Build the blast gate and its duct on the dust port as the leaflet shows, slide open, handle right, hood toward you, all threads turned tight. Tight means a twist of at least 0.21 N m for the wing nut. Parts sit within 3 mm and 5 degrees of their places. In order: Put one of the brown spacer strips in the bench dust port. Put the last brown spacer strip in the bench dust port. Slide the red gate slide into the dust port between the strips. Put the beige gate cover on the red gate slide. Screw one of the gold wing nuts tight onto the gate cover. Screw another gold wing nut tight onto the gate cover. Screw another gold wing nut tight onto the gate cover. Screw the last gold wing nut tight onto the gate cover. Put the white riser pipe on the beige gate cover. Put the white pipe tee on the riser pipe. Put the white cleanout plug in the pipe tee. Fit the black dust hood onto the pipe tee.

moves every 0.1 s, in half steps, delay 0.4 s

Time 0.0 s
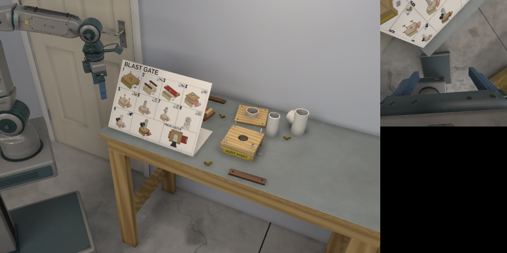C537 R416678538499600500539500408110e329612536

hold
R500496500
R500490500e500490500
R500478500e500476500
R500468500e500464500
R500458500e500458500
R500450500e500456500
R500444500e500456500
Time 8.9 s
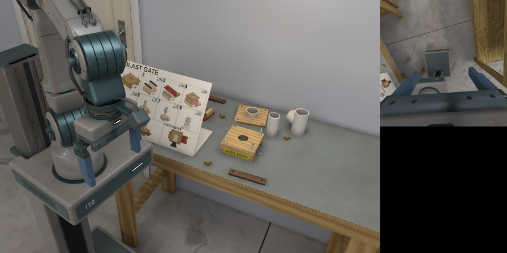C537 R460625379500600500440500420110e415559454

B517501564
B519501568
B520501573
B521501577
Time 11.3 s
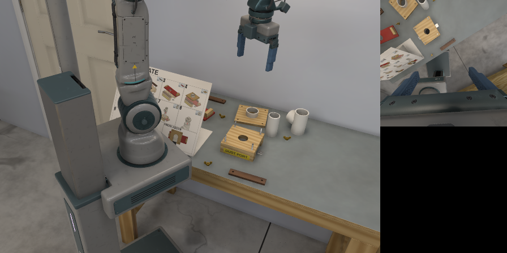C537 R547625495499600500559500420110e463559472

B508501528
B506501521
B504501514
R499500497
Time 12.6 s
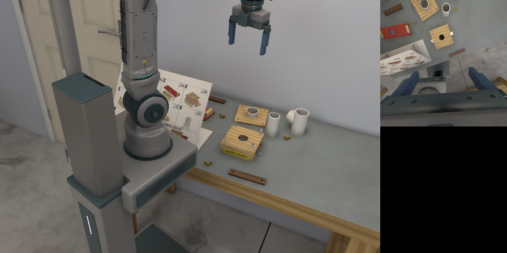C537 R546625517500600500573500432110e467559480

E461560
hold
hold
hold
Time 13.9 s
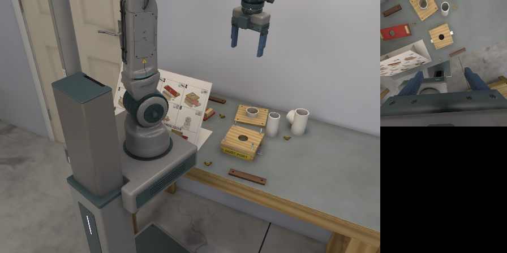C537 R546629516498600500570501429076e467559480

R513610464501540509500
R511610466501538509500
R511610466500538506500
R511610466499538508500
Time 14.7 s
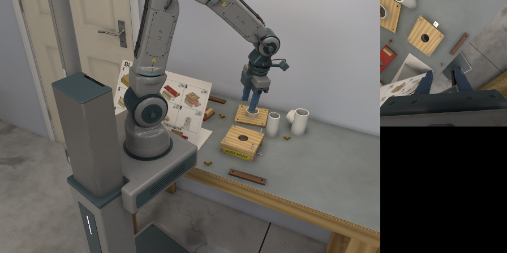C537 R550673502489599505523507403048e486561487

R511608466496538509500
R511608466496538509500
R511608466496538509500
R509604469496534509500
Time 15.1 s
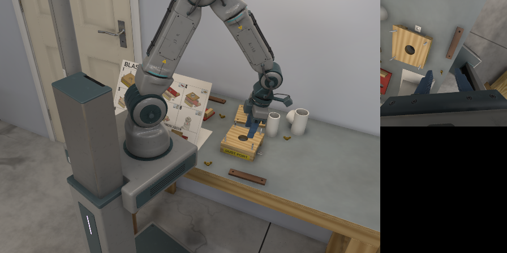C537 R552696495483598507494506400048e505568492

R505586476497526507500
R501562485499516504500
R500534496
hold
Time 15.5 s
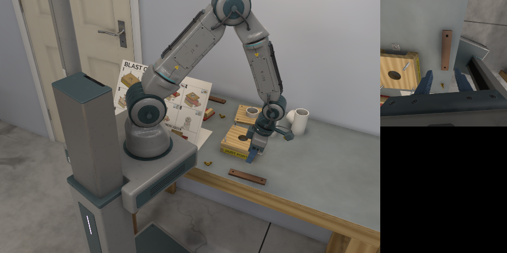C537 R555719488478597510467502406048e526581492

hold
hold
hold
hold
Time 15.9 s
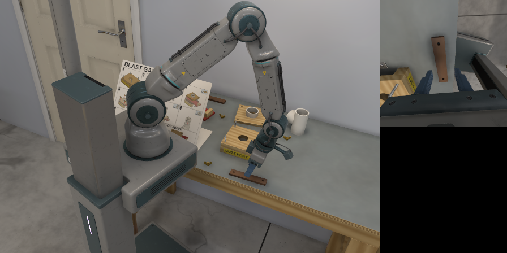C537 R555730486476597511458500409048e537592490

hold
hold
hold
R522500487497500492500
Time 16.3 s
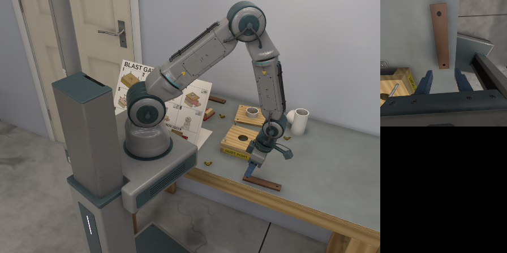C537 R555730486477597511458500409048e537592490

R548500475491500484500
R569502464490500477500
R575502460488500474500
R568502462488500474500
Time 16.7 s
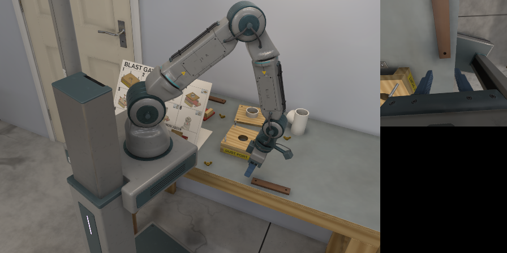C537 R555730485477597511458500409048e537592490

R552500470491500479500
R527500485
R511500493
hold
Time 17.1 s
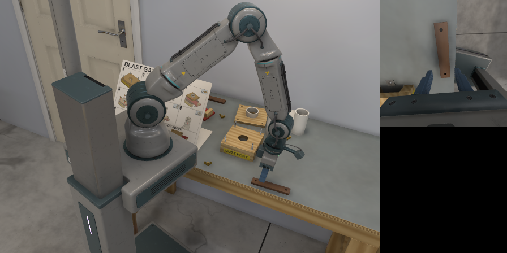C537 R567730479491599505458500409048e538592490

hold
R497520501
R497542503
R497550501
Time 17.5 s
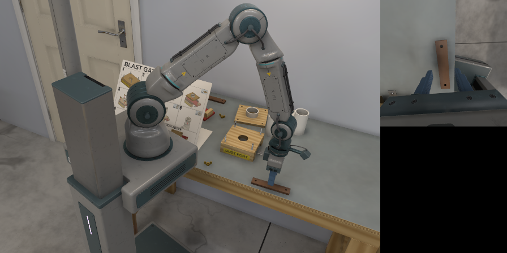C537 R574730475500600500458500409048e538593489

R499542502
R498524499
R500508500500500500500
hold
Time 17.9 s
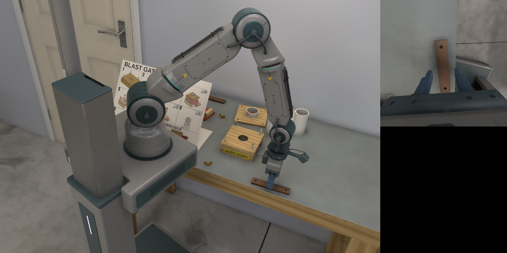C537 R574736475500600500458500409048e541596488

R499498502500500500474
hold
R500500500
hold
hold
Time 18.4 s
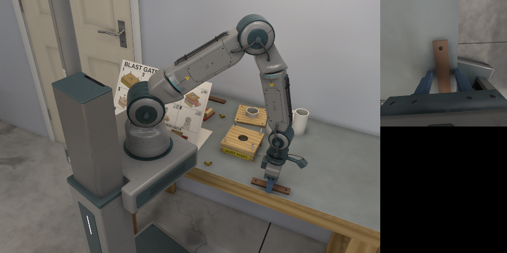C537 R574740475500600500458500409048e544600487

R500500500500500500493
R500500500500500500504
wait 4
R500476506
R498450516
R491428540
R485422563
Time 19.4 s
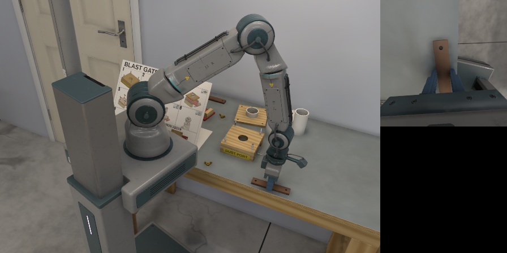C537 R574740475500600500458500409027e544600487

R485420580
R484428588
R483444596499502502500
R480462604
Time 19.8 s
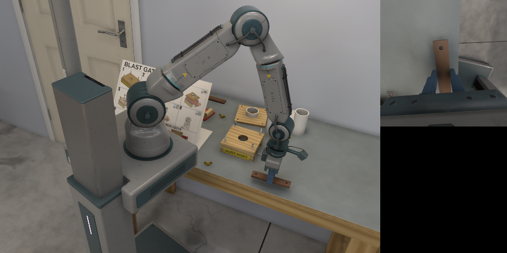C537 R573732479500600501458500409027e538593491

R480480610500502500500
R479492612501504498500
R478500614
R478502614500504500500
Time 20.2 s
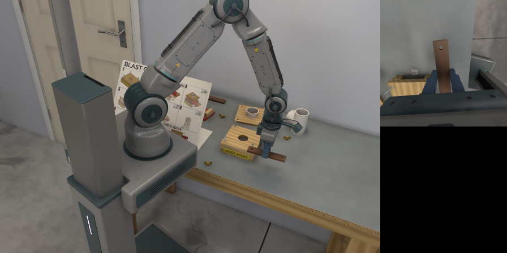C537 R570717497500600500458500409027e525583505

R479504612
R479506606500502500500
R485514580502502501500
R489520551
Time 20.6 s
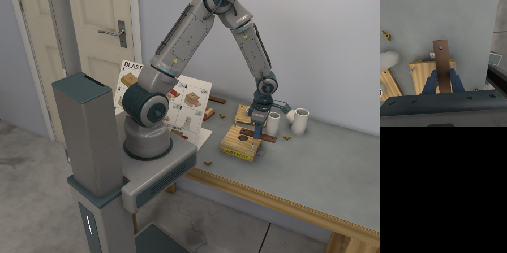C537 R566714520500600500456500410027e516583518

R496516522
hold
hold
hold
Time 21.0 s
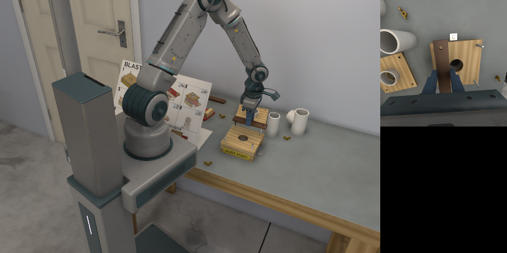C537 R562716541500600499454500411027e511586530

R503508503
R507516505
R507518505
R504516501
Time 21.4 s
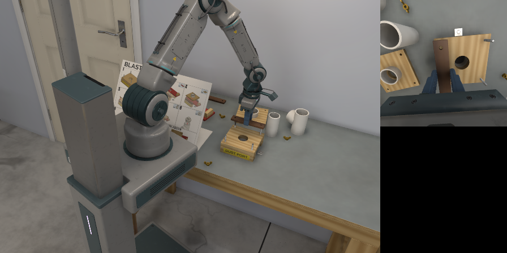C537 R562718544500600500454500411027e512588531

R500520500
R500528500
R500532500
R500532500
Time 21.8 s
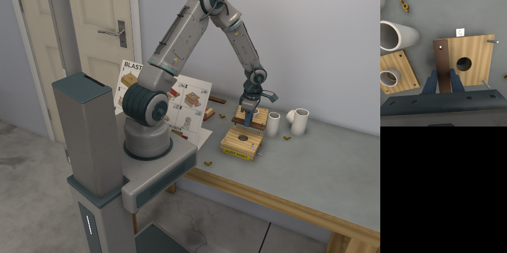C537 R563720544500600500454500411027e513590532

R500520500
hold
hold
R500500500500502500516
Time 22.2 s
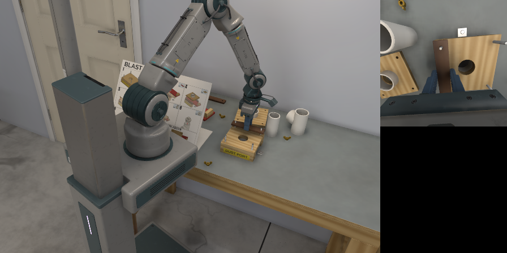C537 R563726544500600500454500411027e516593534

hold
hold
hold
hold
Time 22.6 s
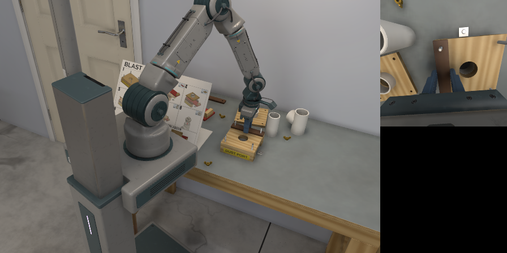C537 R563728545500600500454500411027e518595534

hold
R500476500
R498454506
R488444532501500503500
R476450564502500505500
R468460590503500508500
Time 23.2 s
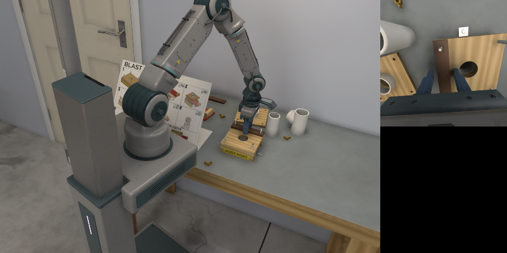C537 R563728545500600500453500412043e517595534

R461470603503500510504
R459486608505500510500
R458502610505500508500
R458516610505500508500
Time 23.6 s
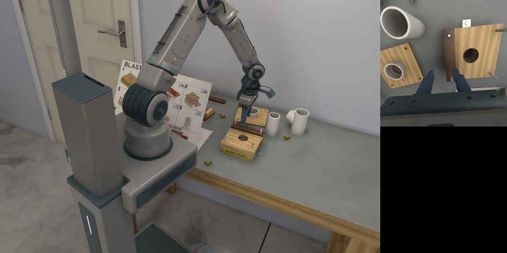C537 R561718551498600501453500412043e511590534

R461524609505500508500
R461526609507500511500
R461526609507502511500
R461526607507502509500
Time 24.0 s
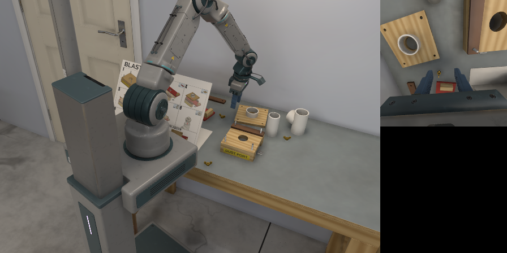C537 R551715576491600504453500412047e505592541

R459528608505500508500
R460528607505500508500
R462528599505500508500
R472528575506502507500
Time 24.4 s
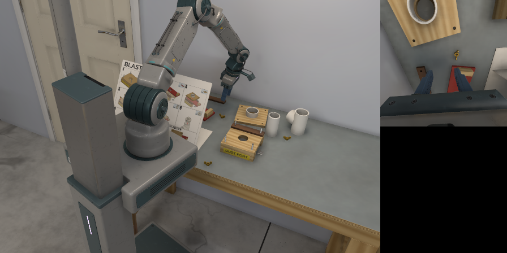C537 R545720596485599507452499412047e504602550

R482530547
R492520522
R497508507502500501500
hold
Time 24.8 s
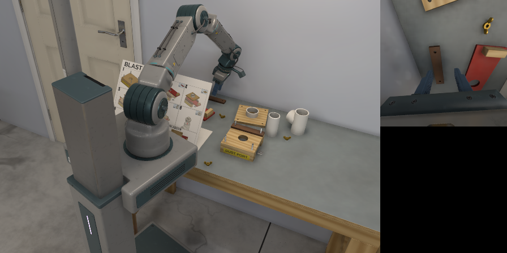C537 R536726620478597511452499412047e503615559

hold
hold
hold
R497522501500498500500
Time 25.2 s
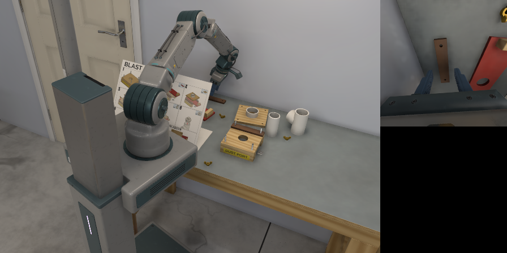C537 R534730624477597512452500412047e503621562

R496542505
R494550504
R495540502
R497524501
hold
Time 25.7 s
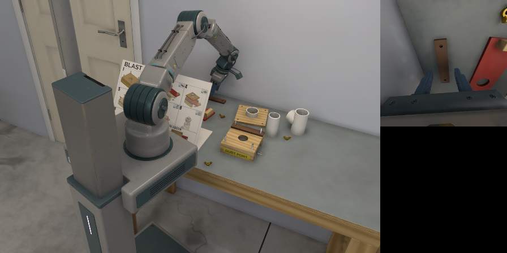C537 R534731624477597513452500412047e503622562

hold
R498498499500500500475
R500500500
R500500500
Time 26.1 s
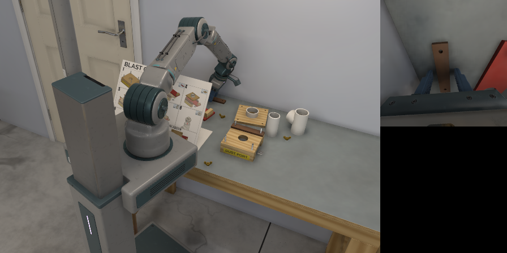C537 R533740625477597512453500412047e504628564

hold
hold
R500500500498500499493
R500500500498500499504
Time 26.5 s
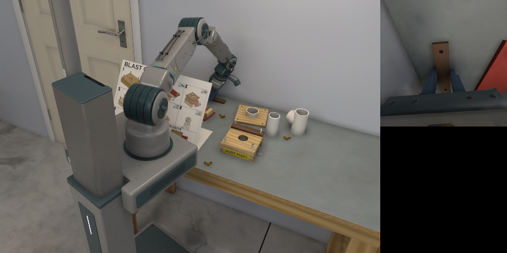C537 R533740625477597512453500412027e504628564

hold
hold
hold
hold
R502480488
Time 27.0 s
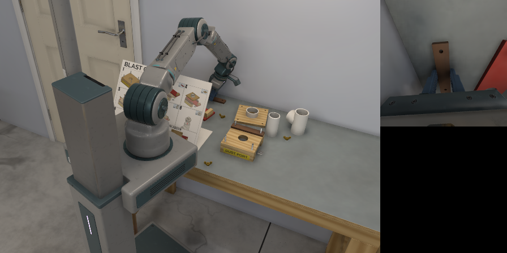C537 R533740625477597512453499412027e504629564

R504462474
R510454444
R516462414
R520464396
R519464394500498500500e511428453
R519466394e511434453
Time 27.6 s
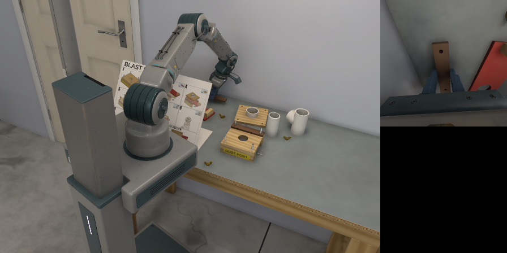C537 R533735622478597512452500412027e504624562

R519468394
R519466394
R519466394
R519466394
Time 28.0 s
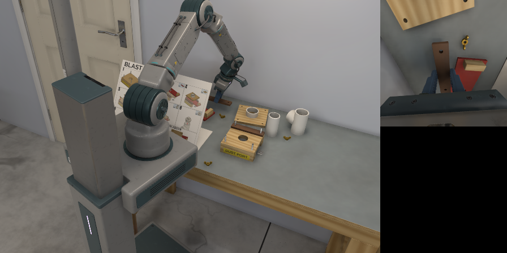C537 R536728603478597512453500412027e506608553

R519466394
R519466394
R519468394
R520474392
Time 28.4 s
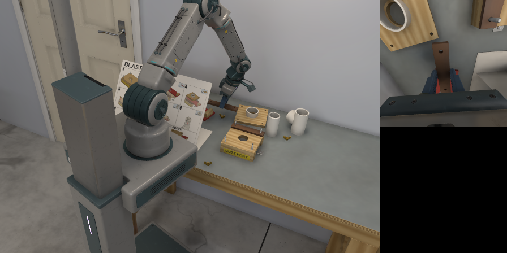C537 R541721579478597512453500412027e509596542

R520480390499498502500
R520488390
R520496390
R520506392
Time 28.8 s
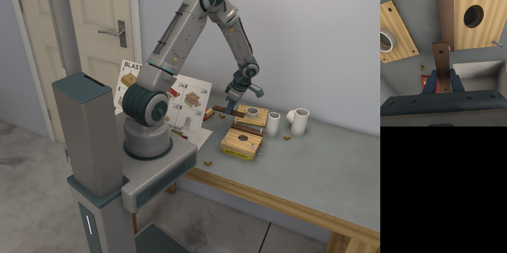C537 R544714556478597512453500412027e511586530

R517514398
R512522423
R508526452
R503518480
